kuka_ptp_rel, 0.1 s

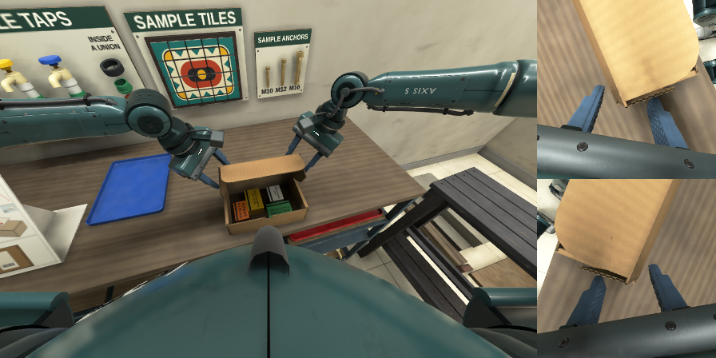R joints 104 37 -111 99 -67 58 -89, 469 -83 964, -1 38 -93, 60 74 30, 55. L joints 100 53 -104 121 90 -60 132, 419 127 963, 17 -34 -92, -87 38 -30, 55. Torso joints 391. Base. Head 0 50. Camera 107 0 1315, 64 0 -77, 0 -100 0

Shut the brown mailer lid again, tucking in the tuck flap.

R: PTP_REL {A1 -0.05, A2 -0.09, A3 -0.17, A4 0.64, A5 -0.42, A6 -0.47, A7 0.72}
R: GRIP(51.6)
L: PTP_REL {A1 -0.19, A2 -0.45, A3 -0.07, A4 0.29, A5 -0.57, A6 0.17, A7 0.88}
L: GRIP(51.5)
